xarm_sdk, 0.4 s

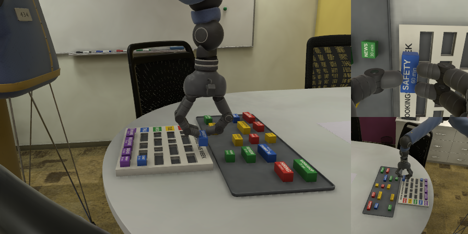R 734 -314 75, -6 2 -100, -100 -7 6, 17, tips 0 -21 158, 15 19 160, -15 18 160. Base. Camera 691 -1073 359, -4 96 -29, 100 3 -3
arm.set_servo_cartesian([733.8, -313.7, 75.0, 176.7, 1.2, -86.3])
arm.set_gripper_position(93)
arm.move_thumb(0.0, -20.7, 158.4)
arm.move_index(15.2, 18.6, 159.7)
arm.move_middle(-15.2, 18.5, 159.8)
base.move(0.0, 0.0, 0.0)

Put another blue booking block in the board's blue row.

arm.set_servo_cartesian([631.3, -317.1, 74.1, 174.1, 2.0, -85.1])
arm.set_gripper_position(10)
arm.move_thumb(0.0, -18.6, 157.1)
arm.move_index(15.2, 17.3, 159.4)
arm.move_middle(-15.2, 16.5, 159.0)
